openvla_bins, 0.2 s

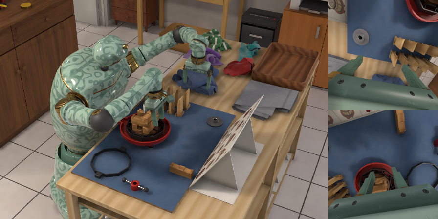R -24 44 1911, 10 84 53, -46 51 -72, 47. L 156 -127 2134, -1 81 58, -89 -27 36, 110. Base. Camera 1297, 1 -82 -57

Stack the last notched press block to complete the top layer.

145 161 107 121 134 118 95 128 128 128 128 128 128 255 128 128 128
